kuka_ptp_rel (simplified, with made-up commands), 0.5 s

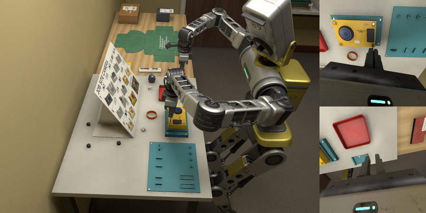R joints 103 69 -100 123 -85 89 -126, 360 -271 124, 0 0 -100, 0 -100 0, 16. L joints 104 26 -104 103 100 -80 -117, 418 69 115, 1 0 -100, 19 98 0, 2. Torso joints 378. Base. Camera 476 947 942, 0 -75 -67, -100 -3 4

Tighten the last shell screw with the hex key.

R: PTP_REL {A1 0.11, A2 0.08, A3 0.08, A4 0.06, A5 0.11, A6 0.12, A7 -0.01}
L: PTP_REL {A1 2.15, A2 -0.13, A3 -0.33, A4 0.02, A5 1.98, A6 -0.28, A7 10.82}
L: GRIP(0.0)
SET_torso({t1 -0.9})
